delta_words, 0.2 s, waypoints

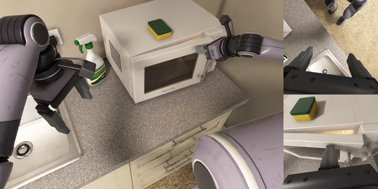R 223 509 629, -46 60 65, 81 -1 59, 0. L -163 407 275, 16 98 -7, -35 -1 -94, 94. Camera 767, 0 78 62, 100 0 0

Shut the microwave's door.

R left 7 away 21 tipaway 3 cw 1 tipleft 2 L right 0
